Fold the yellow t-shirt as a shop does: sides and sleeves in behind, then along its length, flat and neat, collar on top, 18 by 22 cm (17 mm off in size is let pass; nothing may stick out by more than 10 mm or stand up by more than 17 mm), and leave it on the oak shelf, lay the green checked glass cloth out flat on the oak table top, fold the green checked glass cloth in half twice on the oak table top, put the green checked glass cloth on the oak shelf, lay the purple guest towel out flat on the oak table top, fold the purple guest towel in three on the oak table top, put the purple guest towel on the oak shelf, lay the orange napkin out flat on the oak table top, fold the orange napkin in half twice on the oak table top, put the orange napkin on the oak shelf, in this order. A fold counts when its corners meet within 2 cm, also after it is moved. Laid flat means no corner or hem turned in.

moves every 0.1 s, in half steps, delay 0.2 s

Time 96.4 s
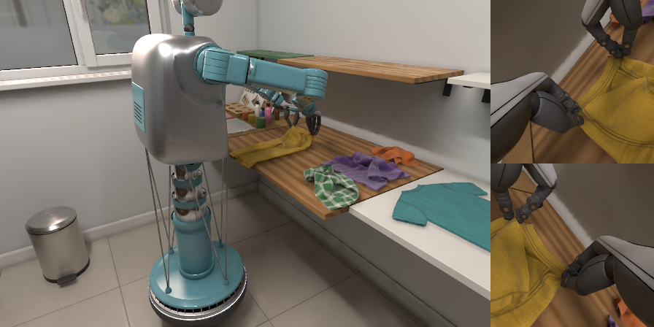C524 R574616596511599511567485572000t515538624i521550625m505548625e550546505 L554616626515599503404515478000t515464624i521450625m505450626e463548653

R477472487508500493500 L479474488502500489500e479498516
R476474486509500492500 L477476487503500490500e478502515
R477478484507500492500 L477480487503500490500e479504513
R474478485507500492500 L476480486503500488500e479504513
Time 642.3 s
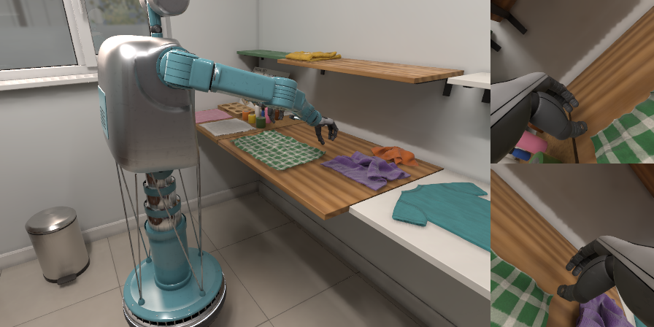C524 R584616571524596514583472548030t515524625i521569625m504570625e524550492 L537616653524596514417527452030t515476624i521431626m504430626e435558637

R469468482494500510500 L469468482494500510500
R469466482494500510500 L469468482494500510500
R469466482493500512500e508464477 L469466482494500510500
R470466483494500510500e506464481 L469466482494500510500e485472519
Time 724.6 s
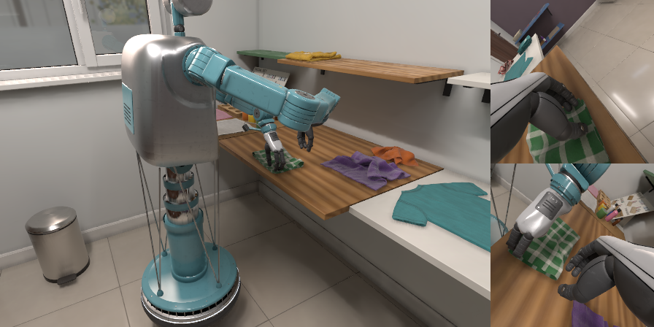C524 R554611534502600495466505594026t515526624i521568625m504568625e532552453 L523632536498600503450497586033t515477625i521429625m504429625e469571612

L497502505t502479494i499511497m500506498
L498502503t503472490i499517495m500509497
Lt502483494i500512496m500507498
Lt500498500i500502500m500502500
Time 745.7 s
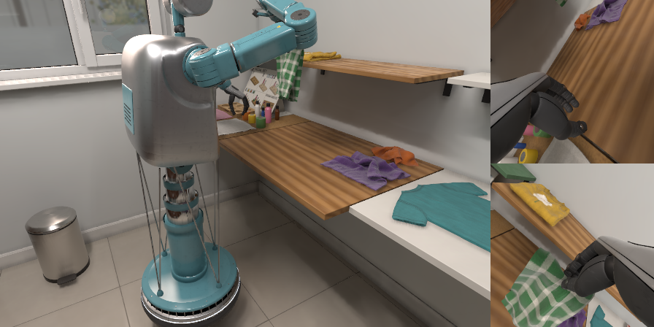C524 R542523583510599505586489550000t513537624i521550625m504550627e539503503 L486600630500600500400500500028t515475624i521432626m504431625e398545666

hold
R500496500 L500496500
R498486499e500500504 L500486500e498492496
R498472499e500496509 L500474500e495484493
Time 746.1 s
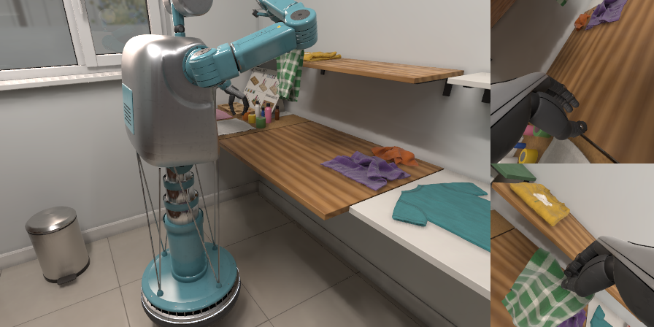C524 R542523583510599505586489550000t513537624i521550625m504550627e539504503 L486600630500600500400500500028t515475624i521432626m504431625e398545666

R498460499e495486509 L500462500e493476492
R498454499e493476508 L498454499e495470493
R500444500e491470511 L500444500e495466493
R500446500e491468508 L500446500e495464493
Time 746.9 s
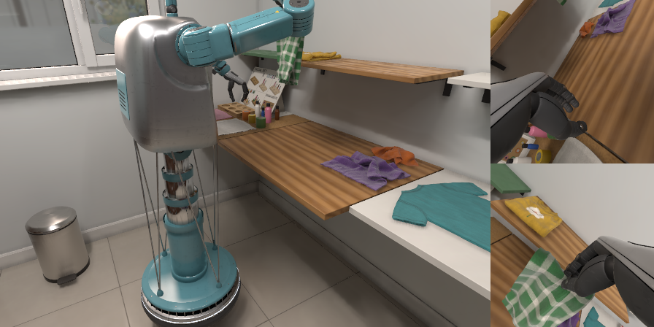C524 R542505582510599505586489550000t513537624i521550625m504550627e537495506 L486582630500600500400500500028t515475624i521432626m504431625e396534663

R500454500e494466503 L500456500e497464494
R500456500e493466505 L500456500e497464494
R502458501e494466503 L500458500e499464495
R502460501e493468505 L500458500e499466495
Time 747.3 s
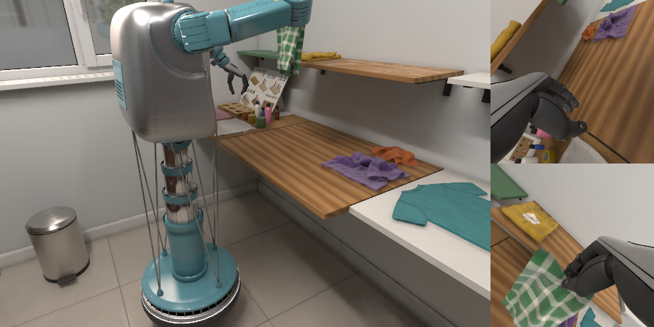C524 R542496582510599505586489550000t513537624i521550625m504550627e535488507 L486573630500600500400500500028t515475624i521432626m504431625e396527662

R500460500e494470506 L500460500e499468495
R500460500e494472506 L500462500e499468495
R500462500e493474508 L500462500e499470495
R502468501e495478509 L502466501e499474493
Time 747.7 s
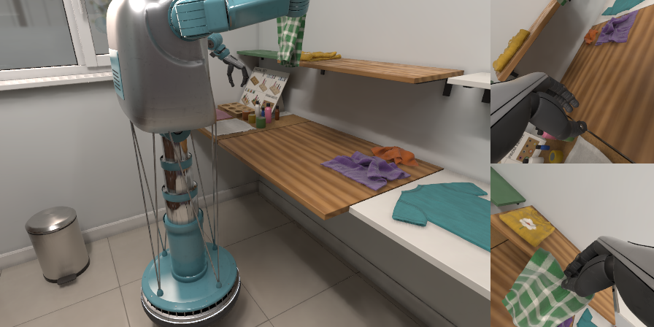C524 R542487582510599505586489550000t513537624i521550625m504550627e534481508 L486564630500600500400500500028t515475624i521432626m504431625e395519660

R502476501e496486507 L502476501e498476492
R502486501e498498508 L500488500e497488494
Re499506506 Le498500496
R499502502499500502500
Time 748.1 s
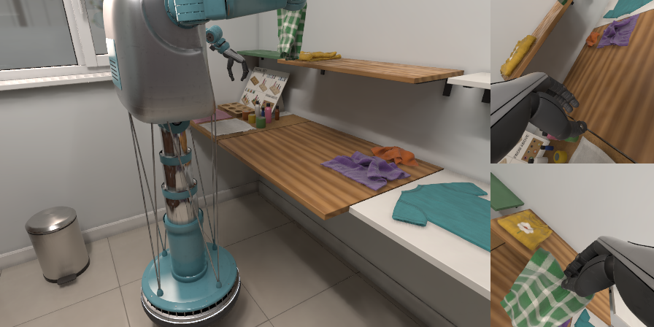C524 R542481582510599505586489550000t513537624i521550625m504550627e533477509 L486558630500600500400500500028t515475624i521432626m504431625e395514659

hold
hold
hold
hold
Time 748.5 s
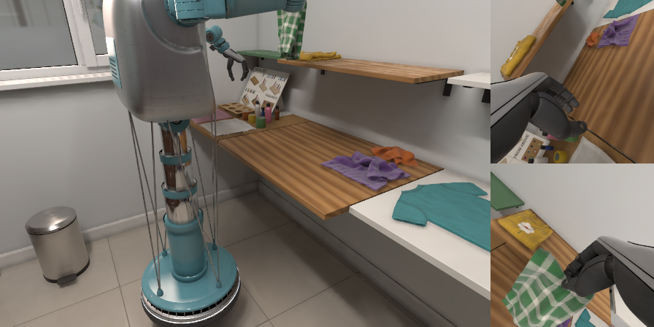C524 R542481583509599505586490550000t513537624i521550625m504550627e533477510 L486558630500600500400500500028t515475624i521432626m504431625e395514658

hold
hold
hold
hold
hold
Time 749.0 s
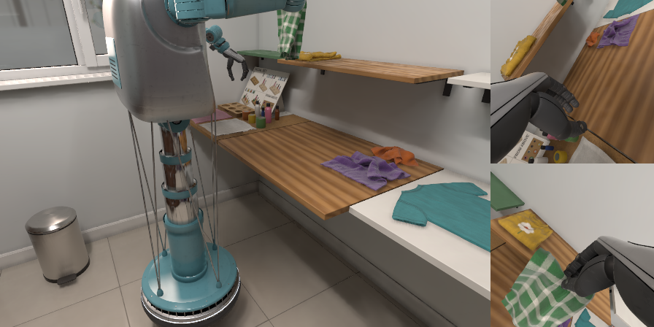C524 R542481583509599505586490550000t513537624i521550625m504550627e533477510 L486558630500600500400500500028t515475624i521432626m504431625e395514658

hold
hold
hold
hold
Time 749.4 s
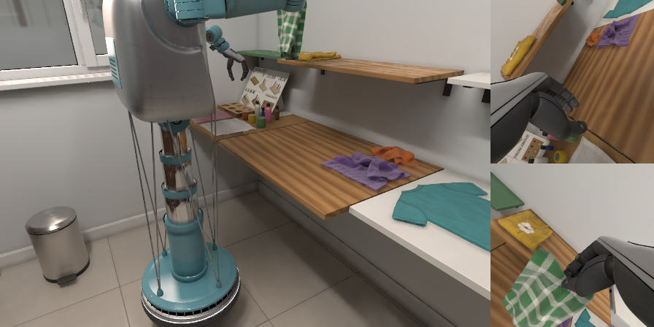C524 R542481583509599505586490550000t513537624i521550625m504550627e533477510 L486558630500600500400500500028t515475624i521432626m504431625e395514658

B502500500
B512500500
B528500500
B543500500
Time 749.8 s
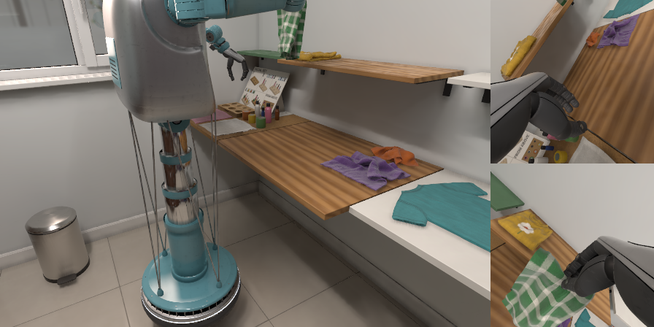C524 R542480583509599505586490550000t513537624i521550625m504550627e533477511 L487558630500600500400500500028t515475624i521432626m504431625e395514659

B551500499
B552500499
B547500500
B537500500
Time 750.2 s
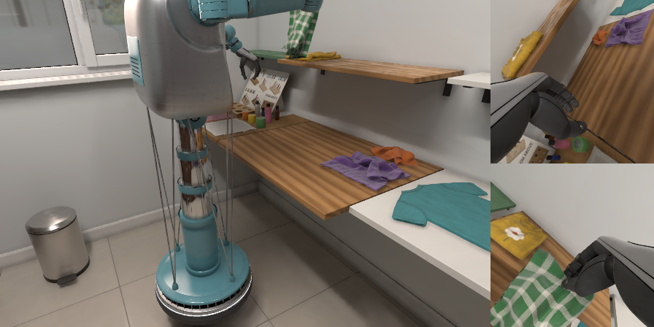C524 R560481593509599505586490549000t513537624i521550625m504550627e547477519 L504558640500600500400500500028t515475624i521432626m504431625e409514667

B522500500
hold
hold
L493496496
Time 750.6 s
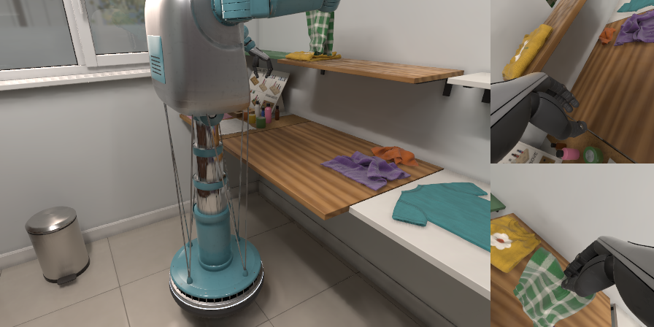C524 R573481600508600505586490550000t513537624i521550625m504550627e562477527 L517558647500600500400500500028t515475624i521432626m504431625e424514675

hold
hold
hold
hold
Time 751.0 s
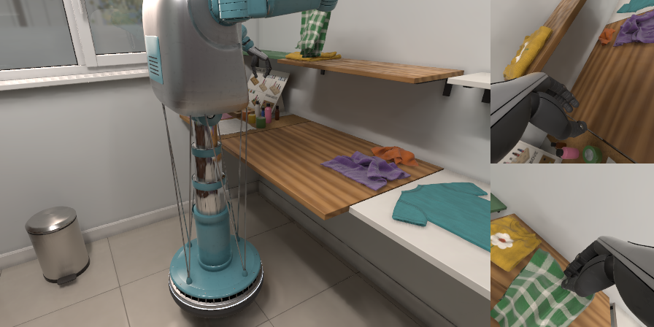C524 R571481599509599505586490550000t513537624i521550625m504550627e561477527 L515558647500600500400500500028t515475624i521432626m504431625e424513675

hold
hold
hold
hold
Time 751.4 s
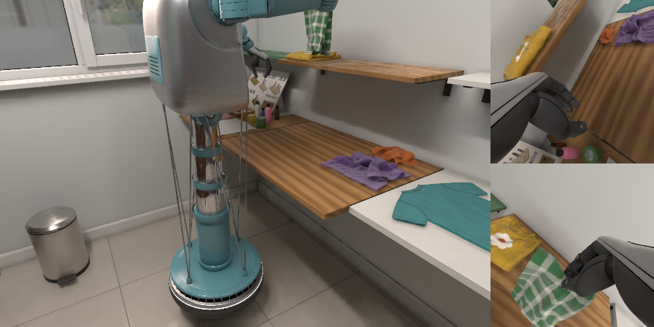C524 R571481599509599505586490550000t513537624i521550625m504550627e562477527 L515558647500600500400500500028t515475624i521432626m504431625e424514675

hold
hold
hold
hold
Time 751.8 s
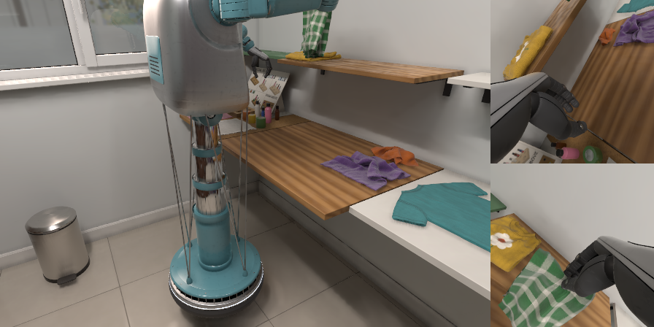C524 R571481599509599505586490550000t513537624i521550625m504550627e562477527 L515558647500600500400500500028t515475624i521432626m504431625e424514675

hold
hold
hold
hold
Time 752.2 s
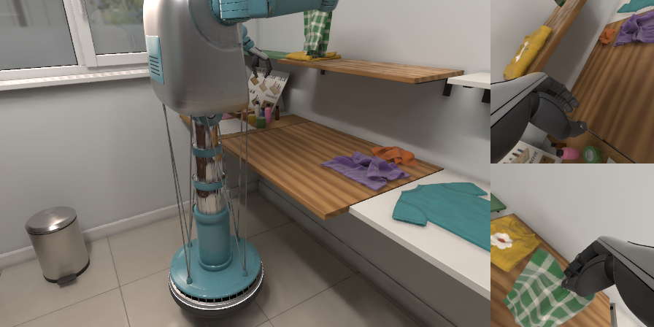C524 R571481599509599505586490550000t513537624i521550625m504550627e562477527 L515558647500600500400500500028t515475624i521432626m504431625e424514675

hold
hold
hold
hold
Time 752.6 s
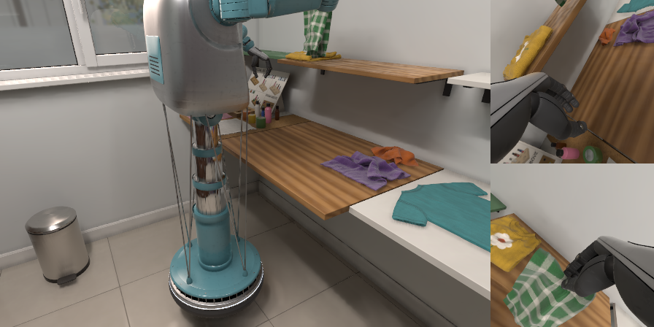C524 R571481599509599505586490550000t513537624i521550625m504550627e562477527 L516558647500600500400500500028t515475624i521432626m504431625e424514675

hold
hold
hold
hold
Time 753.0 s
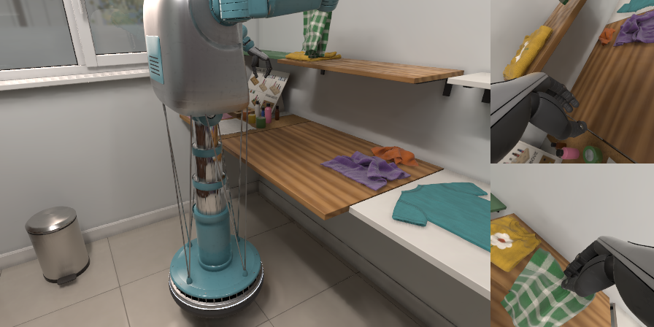C524 R571481599509599505586490550000t513537624i521550625m504550627e562477527 L515558647500600500400500500028t515475624i521432626m504431625e424514675

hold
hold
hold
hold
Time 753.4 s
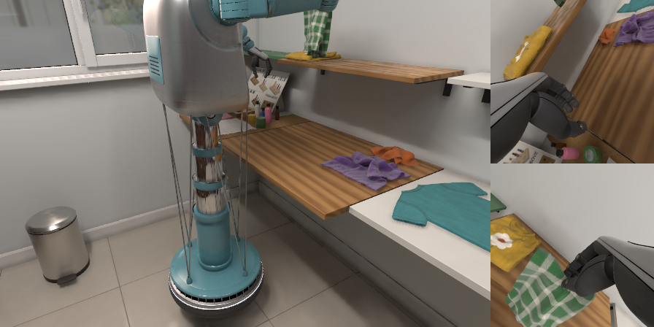C524 R571481599509599505586490550000t513537624i521550625m504550627e562477527 L515558647500600500400500500028t515475624i521432626m504431625e424514675

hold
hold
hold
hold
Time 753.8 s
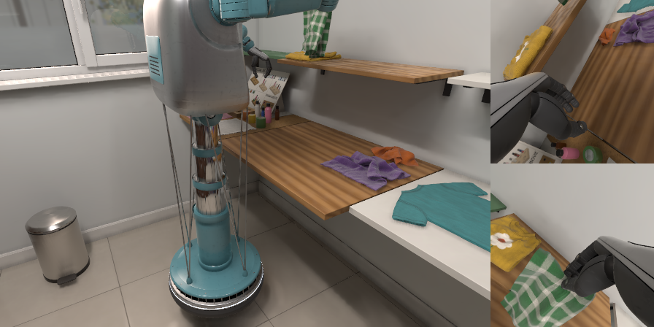C524 R571481599509599505586490550000t513537624i521550625m504550627e562477527 L515558647500600500400500500028t515475624i521432626m504431625e424514675

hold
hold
R502502501
R507506504e503494495
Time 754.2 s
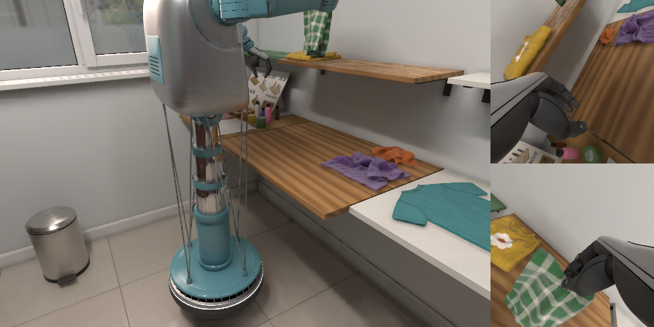C524 R571481599509599505586490550000t513537624i521550625m504550627e562477527 L515558647500600500400500500028t515475624i521432626m504431625e424514675

R514512508e502486488 Le502496501
R521516512499500502500e501482489
R526522515e501492494
R531522518499500502500e500500500
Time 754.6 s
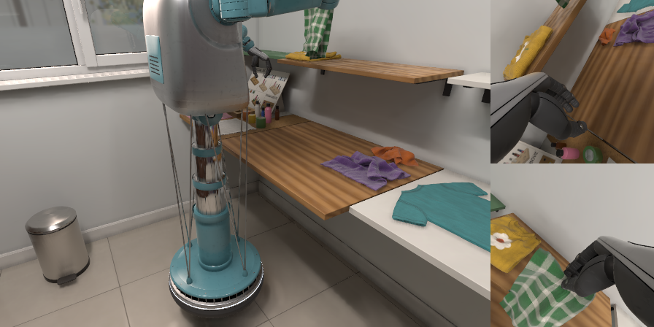C524 R573482600509599505586490550000t513537624i521550625m504550627e562476525 L515558647500600500400500500028t515475624i521432626m504431625e424513675

R533524519499500502500e499502506
R533524519
R533524519
R532522520499500502500
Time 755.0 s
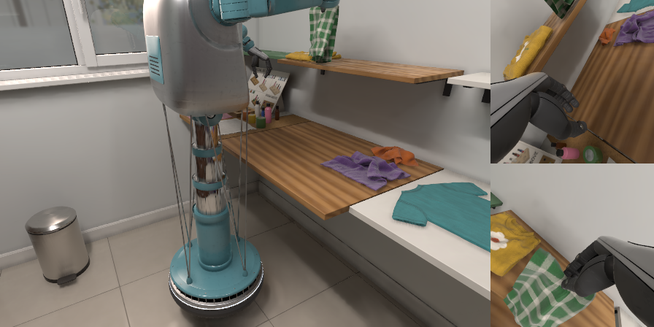C524 R580487604507600504586492550000t513537624i521550625m504550627e562475525 L515558647500600500400500500028t515475624i521432626m504431625e424513675

R532522520
R533522519
R533522519501500498500
R533522519
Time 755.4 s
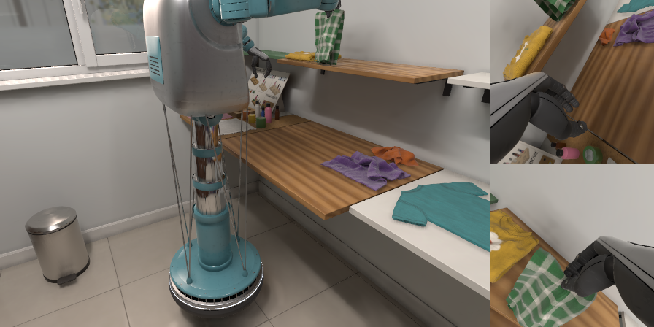C524 R587492608506600503587493550000t513537624i521550625m504550627e561477528 L515558647500600500400500500028t515475624i521432626m504431625e424513675

R533522519
R533520519504500498500
R531522518
R530526517502500497500
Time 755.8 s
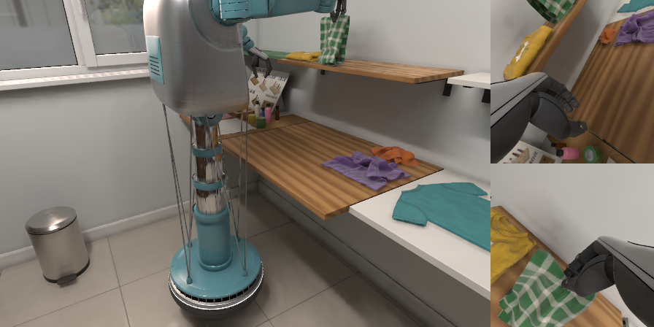C524 R594497612507600503586493550000t513537624i521550625m504550627e560479531 L515558647500600500400500500028t515475624i521432626m504431625e424513675

R530528517503500495500
R528528516503500495500
R526530515503500495500
R526530515503502495500
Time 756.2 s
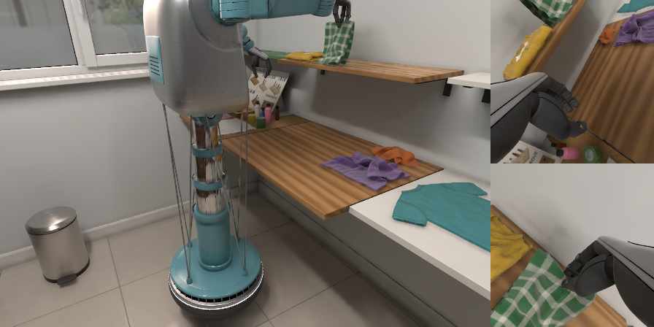C524 R601503616509599506586489550000t513537624i521550625m504550627e559481533 L515558647500600500400500500028t515475624i521432626m504431625e424513675

R524528514503502495500
R521522512
R513516510
R509510505501500498500
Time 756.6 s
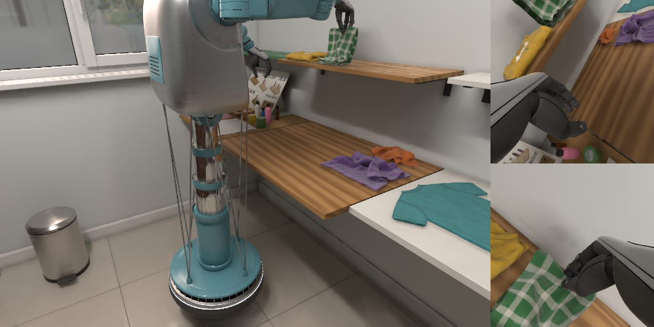C524 R606509619513599507586485549000t513537624i521550625m504550627e558484536 L516558647500600500400500500028t515475624i521432626m504431625e424513675

hold
hold
hold
hold
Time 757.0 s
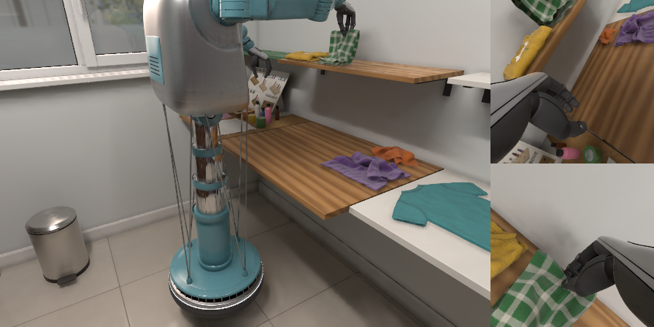C524 R608510620513599507586485549000t513537624i521550625m504550627e557485537 L516558647500600500400500500028t515475624i521432626m504431625e424513675

R502502501501500498500
R503506502
R507512504501500498500
R509518508502500497500
R512524511502500497500
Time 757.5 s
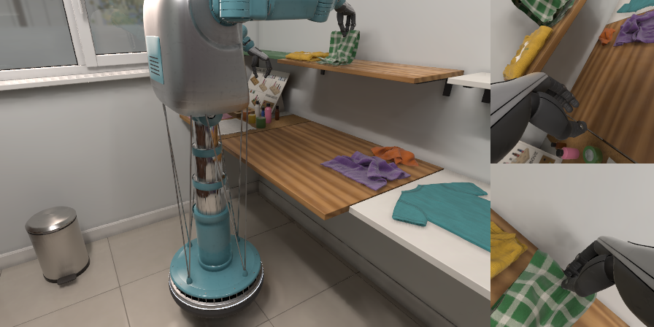C524 R608511620514599508586484549000t513537624i521550625m504550627e558486537 L515558647500600500400500500028t515475624i521432626m504431625e424513675

R515528511503500495500
R515528511503500495500
R516528512503500495500
R516528512503500495500
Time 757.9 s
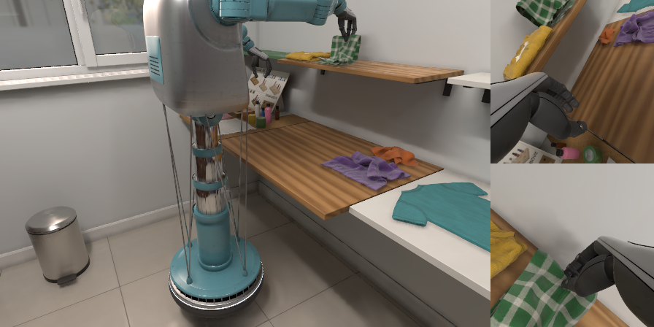C524 R611517622517598509585480549000t513537624i521550625m504550627e557488538 L515558647500600500400500500028t515475624i521432626m504431625e424513675

R515530511503500495500
R513530510503500495500
R513532510505500496500
R512532507506500494500
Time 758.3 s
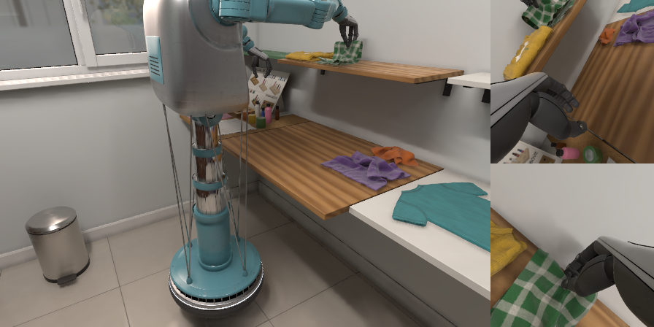C524 R615523625521597511584476548000t513537624i521550625m504550627e555491540 L515558647500600500400500500028t515475624i521432626m504431625e424513675

R509532508504500493500
R509528508503500495500e494510503
R508524507503500495500e497504505
R505516503
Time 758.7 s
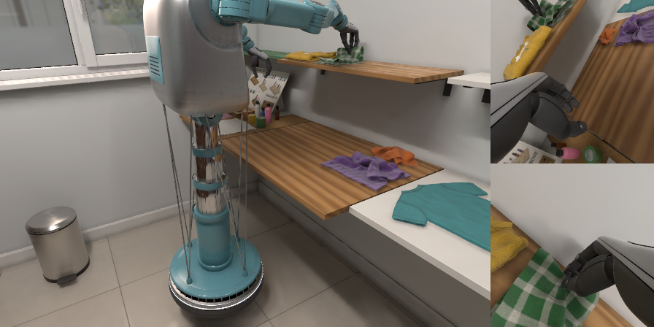C524 R617530627525596514583471548000t513537624i521550625m504550627e554495542 L516558647500600500400500500028t515475624i521432626m504431625e424513675

R503510502
R502504501
hold
hold
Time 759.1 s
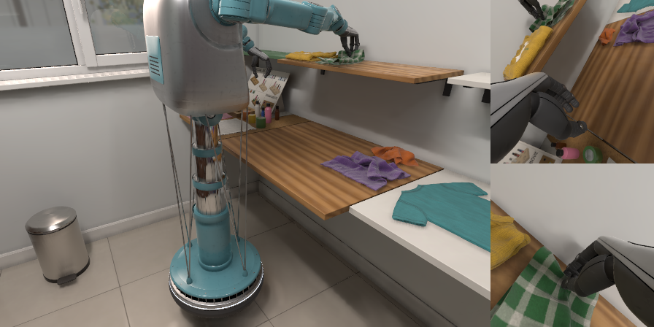C524 R618532628527595515583469547000t513537624i521550625m504550627e553496542 L516558647500600500400500500028t515475624i521432626m504431625e424513675

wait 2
Re497510501
hold
Re495514504
R500500500501502498500
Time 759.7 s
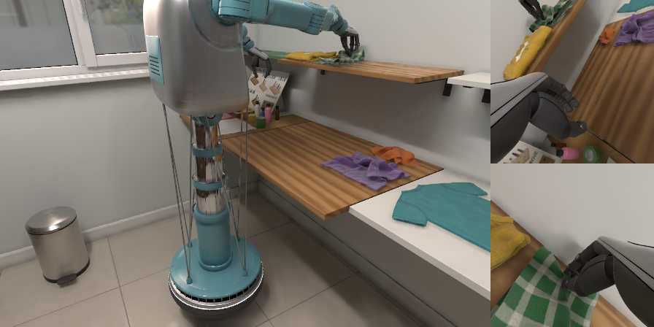C524 R618532627527595515583469547000t513537624i521550625m504550627e553497543 L515558647500600500400500500028t515475624i521432626m504431625e424513675

R500502500501504498500
R501500503501508498500
R502500505501510498500
R502500504499514497500
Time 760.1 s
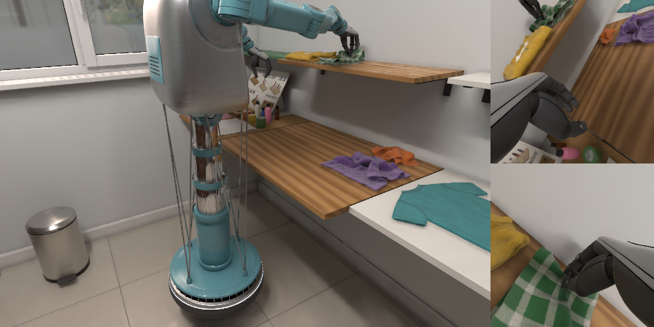C524 R619532627527595515583469546000t513537624i521550625m504550627e552498543 L515558647500600500400500500028t515475624i521432626m504431625e424513675

R502498504500516496500
R502498504502516497500
R504498505502516497500
R504498505502518497500
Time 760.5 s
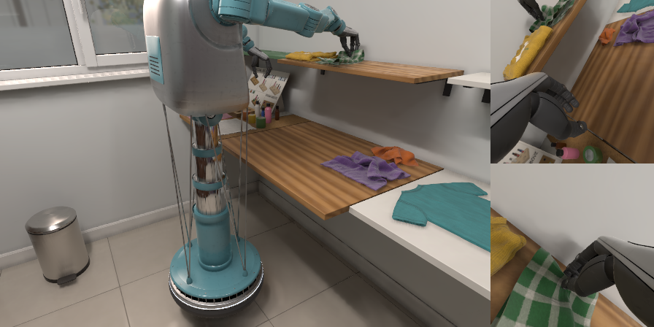C524 R619532628531594513586467538000t513537624i521550625m504550627e550497547 L515558647500600500400500500028t515475624i521432626m504431625e424513675

R503498506500516496500
R502500505500514496500
R500500500500512496500e448474547
R499500497501508498500
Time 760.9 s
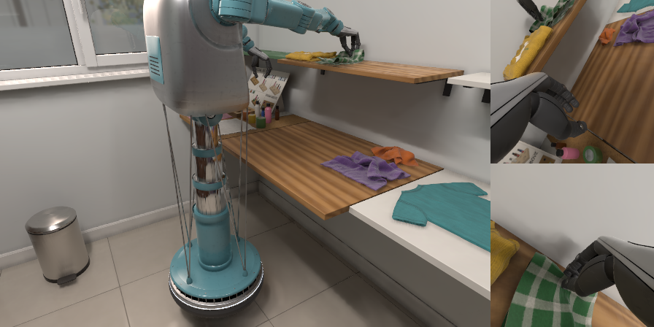C524 R620532629534593510589464527000t513537624i521550625m504550627e543494555 L516558647500600500400500500028t515475624i521432626m504431625e424513675

R499498497501506498500e496500502
hold
hold
hold
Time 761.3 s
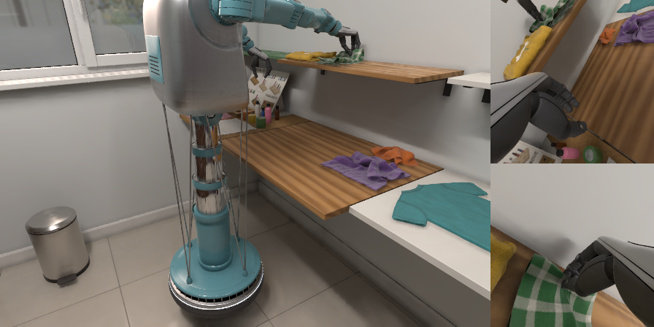C524 R620532629537593508590462521000t513537624i521550625m504550627e537491560 L515558647500600500400500500028t515475624i521432626m504431625e424513675

hold
hold
R500502500500498500500
R502502501499496502500
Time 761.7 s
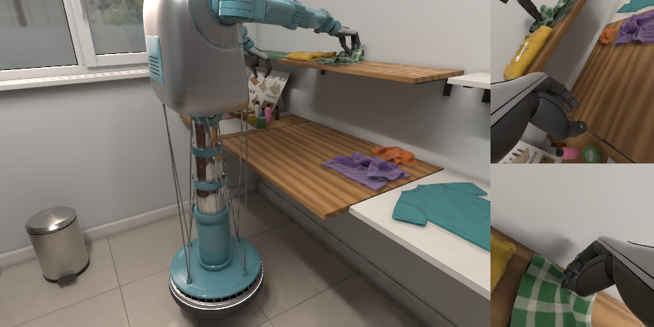C524 R620532629537593508590462520000t513537624i521550625m504550627e537491560 L515558647500600500400500500028t515475624i521432626m504431625e424513675

R502504501499492502500e523508481
R502504501501490503500e535514467
R501510498500486504500
R500510496498484503500
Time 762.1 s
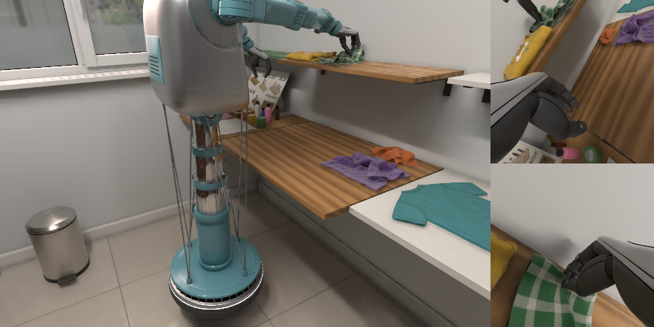C524 R620532629536593509590463524000t513537624i521550625m504550627e540492558 L515558647500600500400500500028t515475624i521432626m504431625e424513675

R498510495498484503500
R498510495500484504500e529506466
R499510497501484503500e525500473
R499508497499486502500e517500478
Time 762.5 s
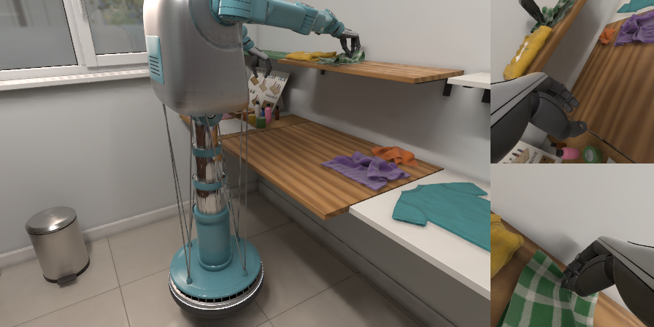C524 R620534629532594512587466535000t513537624i521550625m504550627e547496550 L515558647500600500400500500028t515475624i521432626m504431625e424513675

R499506497499490502500e512500486
R501506498
hold
hold
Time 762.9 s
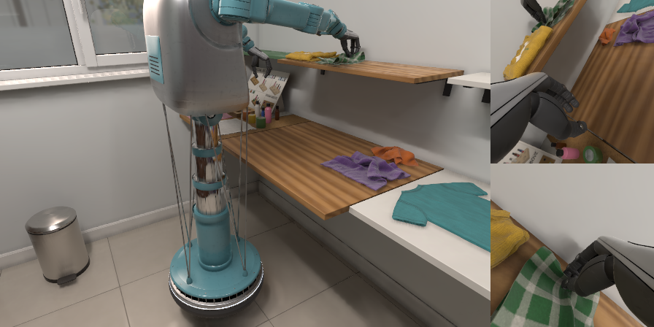C524 R620536628530594514584467542000t513537624i521550625m504550627e551496545 L515558647500600500400500500028t515475624i521432626m504431625e424513675

R502502501t506535483i498479489m501487492
R503502502t504517493i499494496m500499496
R503500502501500498500t502496499i500513501m500514500
R505500503t502488500i500518501m501517499
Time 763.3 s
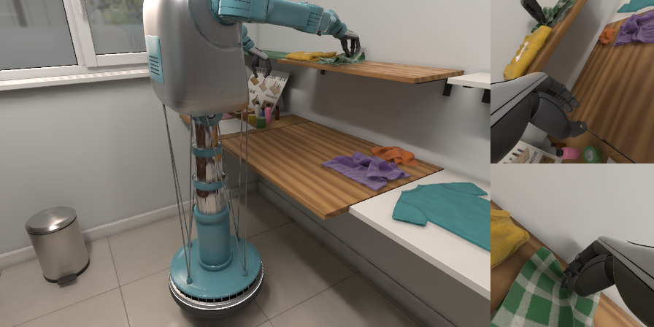C524 R620535628530594514584467543000t513537624i521550625m503550626e551496546 L515558647500600500400500500028t515475624i521432626m504431625e424513675

R505498503501500498500t502485501i501517500m501516499e498492503
R504496505t501486501i501509499m501508499
R503496502501500498500t501491500m500502500
R503496502t500495500i500499500
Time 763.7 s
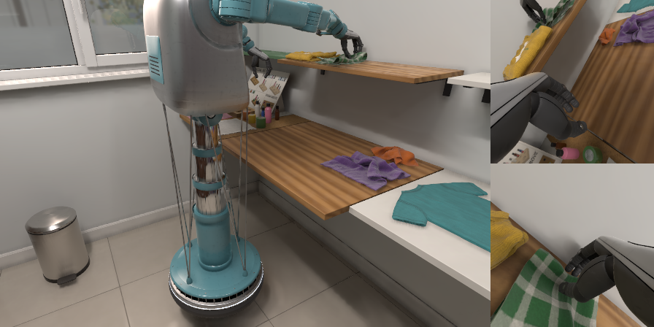C524 R621535629531594515584466543026t515527624i521568625m504568625e551495546 L516558647500600500400500500028t515475624i521432626m504431625e424513675

R503498502501500498500
R503498502t500500501
R503498502501500498500t500502500
Rt500503500
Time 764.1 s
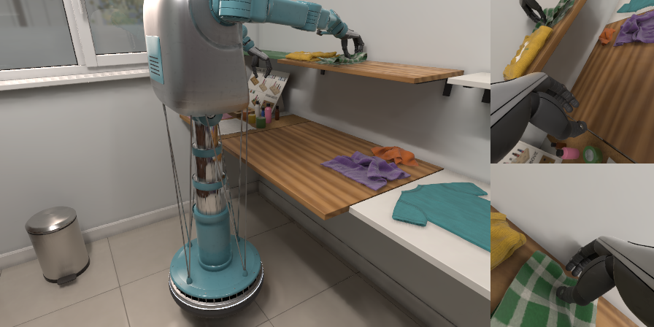C524 R622535629532594516583465542032t515521624i521568625m504569625e550494547 L516558647500600500400500500028t515475624i521432626m504431625e424513675

R500500500t500503500
hold
hold
hold
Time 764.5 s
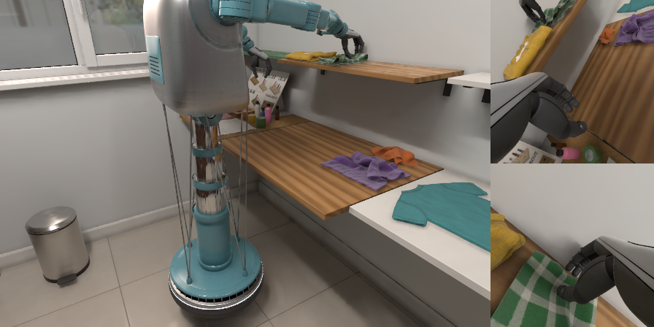C524 R622534629532593516583464542029t516524624i521568625m504568625e550494548 L515558647500600500400500500028t515475624i521432626m504431625e424513675

R500496500
R498488499500498500500
R497474498500496500500
R494462494499496502500
R487456490498494503500
